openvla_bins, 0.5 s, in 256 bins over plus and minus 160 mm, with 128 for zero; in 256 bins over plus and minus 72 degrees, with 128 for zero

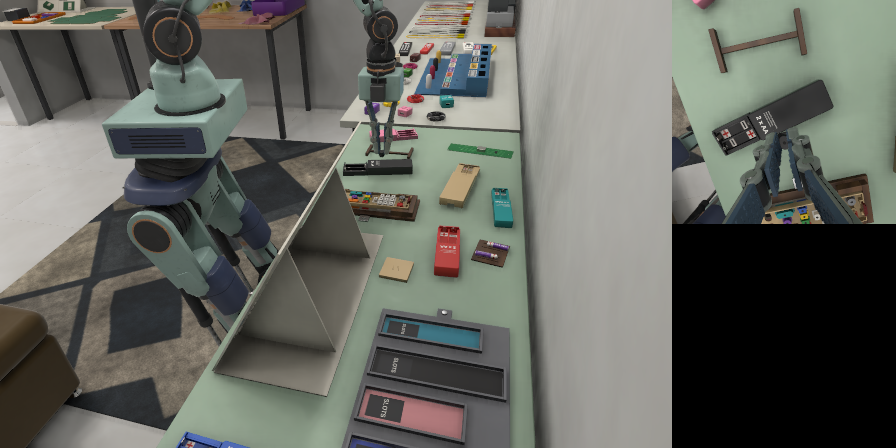R 113 -194 1175, 7 82 57, 97 9 -25, 10. Base. Camera 588, -6 -83 -56

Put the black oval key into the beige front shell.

63 178 67 128 130 128 15 128 128 128
